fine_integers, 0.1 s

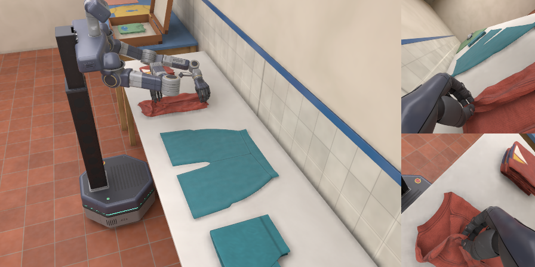R 316 -43 62, 0 -37 -93, -1 93 -37, 0, tips 15 42 123, 21 57 125, 4 56 124, -13 53 122, -27 54 110. L 602 -88 36, 1 -41 -91, -2 91 -41, 0, tips 16 -44 122, 21 -58 125, 4 -57 125, -13 -53 122, -28 -55 109. Base. Camera -24 -1840 1226, 26 74 -62, 95 -33 1
31603,-4268,6235,179,-30840,5934,0,1504,4216,12302,2097,5682,12544,402,5631,12371,-1295,5263,12181,-2738,5427,10952,60250,-8792,3606,-285,30672,-6527,0,1576,-4365,12186,2058,-5848,12487,372,-5696,12452,-1262,-5313,12153,-2798,-5521,10909,0,0,0

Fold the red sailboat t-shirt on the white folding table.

31619,-4279,6253,198,-30845,5960,0,1691,5496,11807,2006,4652,12216,399,5327,12290,-1294,5180,12178,-2729,5397,10951,60267,-8764,3593,-291,30677,-6506,0,1685,-5137,11851,2048,-5070,12227,406,-5463,12329,-1262,-5305,12155,-2792,-5517,10910,15,-20,-1
